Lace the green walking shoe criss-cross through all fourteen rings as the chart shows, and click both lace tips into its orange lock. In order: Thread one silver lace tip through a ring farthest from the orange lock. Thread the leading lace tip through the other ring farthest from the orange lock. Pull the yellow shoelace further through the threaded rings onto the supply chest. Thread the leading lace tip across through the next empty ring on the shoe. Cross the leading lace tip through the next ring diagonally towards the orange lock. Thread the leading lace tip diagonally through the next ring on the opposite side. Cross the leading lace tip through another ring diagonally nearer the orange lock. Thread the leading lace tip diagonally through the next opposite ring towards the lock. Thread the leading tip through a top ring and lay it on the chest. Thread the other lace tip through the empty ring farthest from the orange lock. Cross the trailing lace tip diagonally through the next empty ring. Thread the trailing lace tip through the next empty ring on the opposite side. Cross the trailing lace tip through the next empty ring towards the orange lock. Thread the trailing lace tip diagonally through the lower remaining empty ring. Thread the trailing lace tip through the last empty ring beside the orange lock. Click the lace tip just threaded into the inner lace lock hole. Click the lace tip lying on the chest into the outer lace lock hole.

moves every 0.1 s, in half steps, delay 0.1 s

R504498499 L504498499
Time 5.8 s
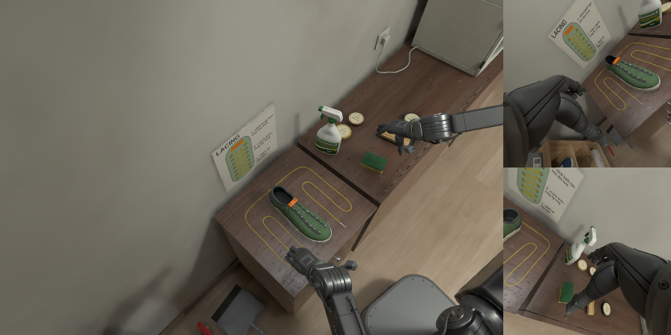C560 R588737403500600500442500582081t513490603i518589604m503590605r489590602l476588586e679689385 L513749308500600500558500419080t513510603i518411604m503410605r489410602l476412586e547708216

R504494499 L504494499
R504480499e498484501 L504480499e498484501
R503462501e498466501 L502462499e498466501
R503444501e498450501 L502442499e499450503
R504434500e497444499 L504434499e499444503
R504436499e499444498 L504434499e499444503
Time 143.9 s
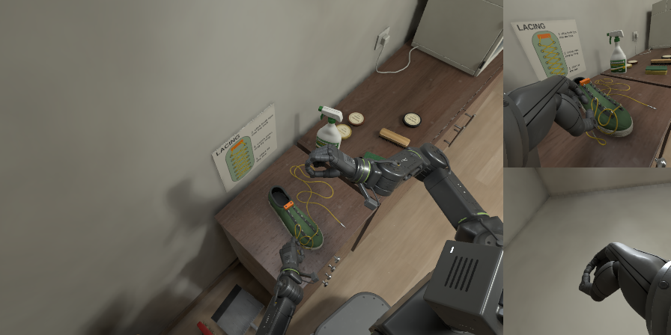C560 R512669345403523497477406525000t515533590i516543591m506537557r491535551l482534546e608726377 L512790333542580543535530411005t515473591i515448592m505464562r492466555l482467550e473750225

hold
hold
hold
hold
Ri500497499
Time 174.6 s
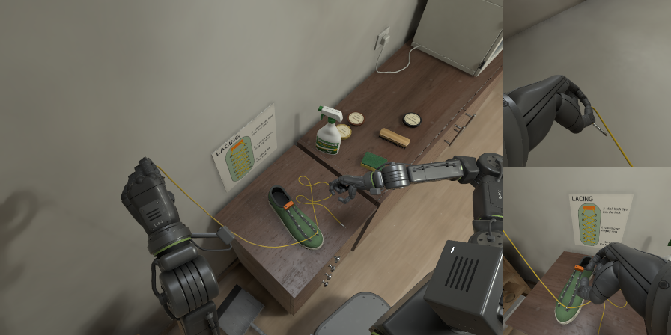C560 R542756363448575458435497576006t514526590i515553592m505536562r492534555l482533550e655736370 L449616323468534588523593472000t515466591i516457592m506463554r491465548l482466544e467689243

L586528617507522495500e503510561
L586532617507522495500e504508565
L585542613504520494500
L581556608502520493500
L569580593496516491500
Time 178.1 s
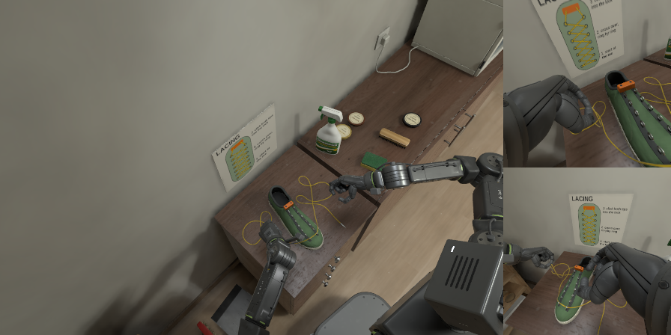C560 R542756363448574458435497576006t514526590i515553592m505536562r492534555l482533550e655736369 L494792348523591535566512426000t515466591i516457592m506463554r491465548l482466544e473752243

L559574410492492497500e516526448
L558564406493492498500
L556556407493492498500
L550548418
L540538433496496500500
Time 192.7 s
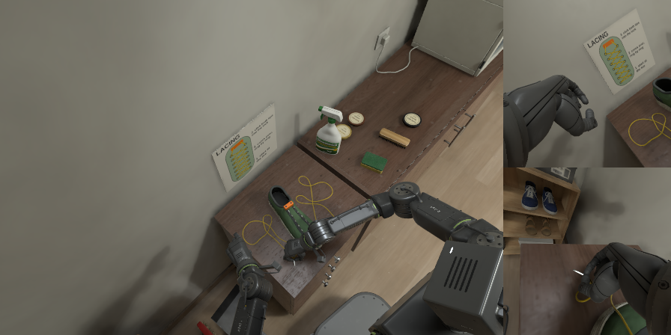C560 R506817329500598479400500501000t515531590i516543591m506536557r492534550l482534545e599759360 L464761329492588547552544427004t515473590i515448591m506464562r492466555l482467550e468729216

hold
R507480506499504503500
R508458514496510506500
R510422526492520512500
R515396537487528516500
R515376544486532520500
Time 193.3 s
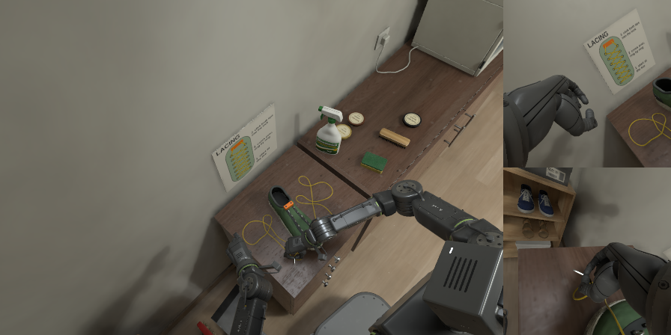C560 R506810331495597477400496507000t515531590i516543591m506536557r492534550l482534545e604757363 L464761329492588547552544427004t515473590i515448591m506464562r492466555l482467550e468729216

R514366548485534523500e555476530
R511362549487532527500t500503499i500497498e550474528
R507362551488532530500e546476523
R501364553492530533500i501496498m500501499r500501499
R498364555492528535500t501504499m500501498l500500499
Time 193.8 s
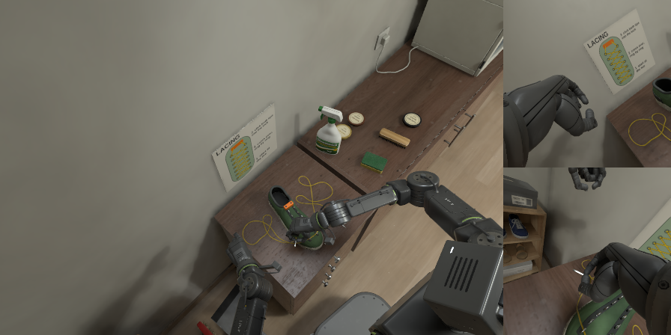C560 R507786340475593472406483528000t515531590i516543591m506536557r492534550l482534545e613754368 L464761329492588547552544427004t515473590i515448591m506464562r492466555l482467550e468729216

R496364555494528539500r500501498
R495364553496526538500t500504498
R494364550498524539500t500504498m500500499
R494364545501522540500e502490506
R494362539503518542500e496488506
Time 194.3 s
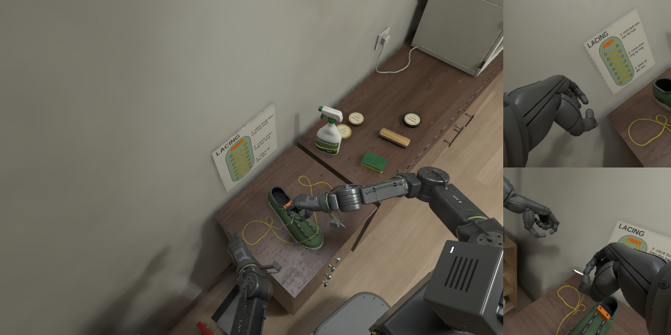C560 R506758351448582476420462546000t515532590i516543592m506537555r492536549l482534544e618751369 L464761329492588547552544427004t515473590i515448591m506464562r492466555l482467550e468729216

R493360531505516541500e488484507
R494356522511510539500
R494356513515508537500
R496354506519504538500
R496354500521502537500
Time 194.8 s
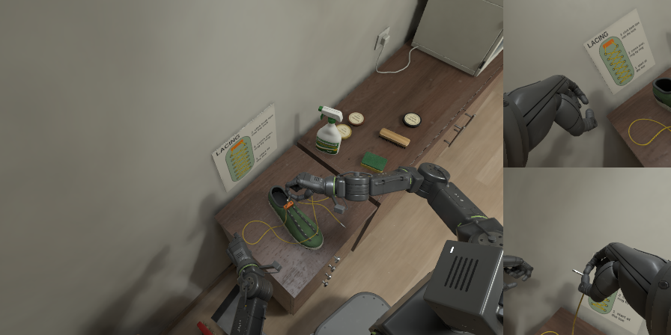C560 R503727358424564488439438550000t515532590i516543592m506537554r492536548l482534544e614747371 L464761329492588547552544427004t515473590i515448591m506464562r492466555l482467550e468729216

R495354498521500537500
R494356496523498536500e462460508
R494356496523498536500e462456508
R496356495523498536500e460454507
R496356495523500536500e457454504
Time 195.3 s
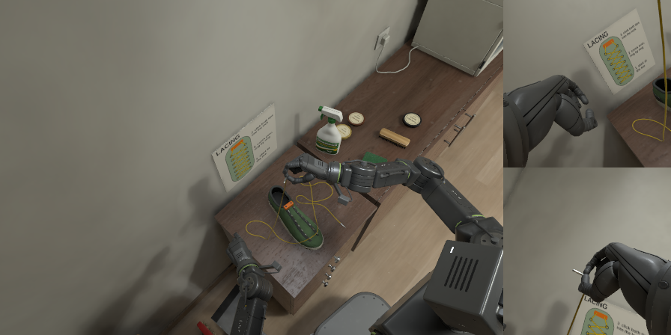C560 R501697358411545496457418538000t515532590i516543592m506537554r492536548l482534544e607739373 L464761329492588547552544427004t515473590i515448591m506464562r492466555l482467550e468729216

R496356495522500534500
R498356494521500532500
R499356492521500531500
R503356490518502525500
R506356487515504522500
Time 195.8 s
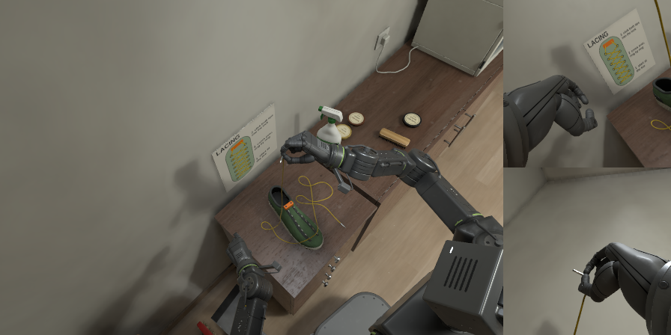C560 R499668357403525501476406524000t515532590i516543592m506537554r492536548l482534544e598727374 L464761329492588547552544427004t515473590i515448591m506464562r492466555l482467550e468729216

R511354483513506516500e466408494
R514354480511508513500e470396490
R515354477510508509500e475388486
R516356474507508508500e479388480
R518354474507508506500
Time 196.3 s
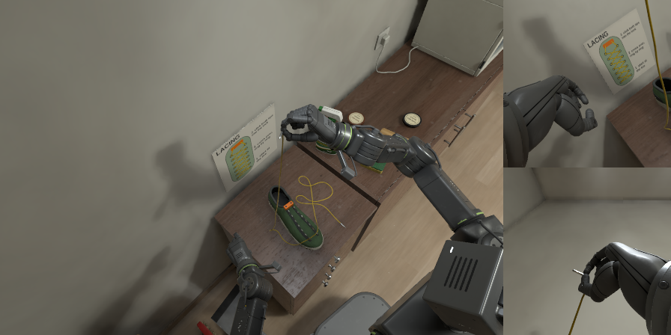C560 R500638354401516507485402517000t515532590i516543592m506537554r492536548l482534544e592706372 L464761329492588547552544427004t515473590i515448591m506464562r492466555l482467550e468729216

R520356473507510506500
R520356473507510506500
R518356476507510506500
R518362476506508504500
R517370478506508504500e498396441
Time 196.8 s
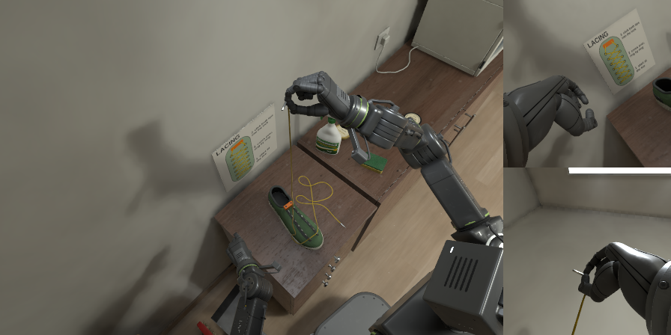C560 R502609349402512513489401513000t515532590i516543592m506537554r492536548l482534544e589683363 L464761329492588547552544427004t515473590i515448591m506464562r492466555l482467550e468729216

R515384479e502408439
R514396482
R516408485
R514416486
R513426489
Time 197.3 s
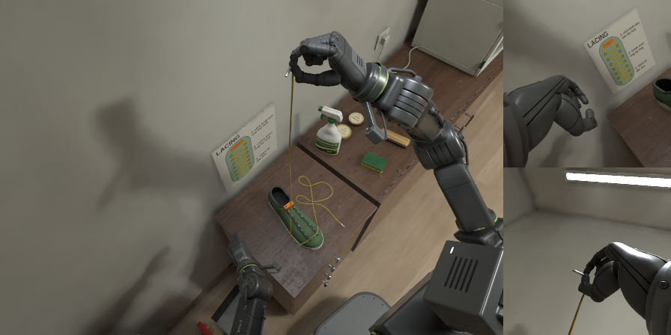C560 R504587345402511516491401511000t515532590i516543592m506537554r492536548l482534544e589666351 L464761329492588547552544427004t515473590i515448591m506464562r492466555l482467550e468729217

R511436489
R510458492
hold
hold
Rt500503499i500497498m500500501r500500501
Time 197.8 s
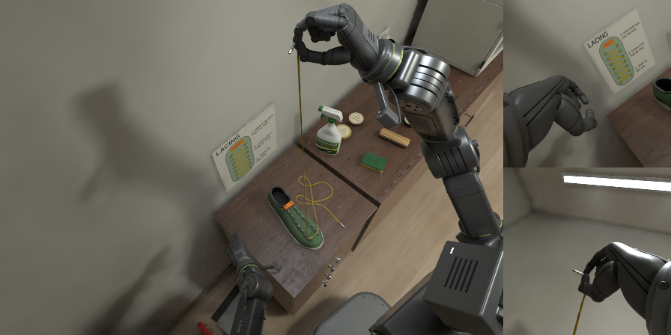C560 R505577343402511516491401511000t515532590i516543592m506537554r492536548l482534544e589660343 L464761329492588547552544427004t515473590i515448591m506464562r492466555l482467550e468729217

Rm500500502l501500501
Rr500499502
hold
hold
R506498500
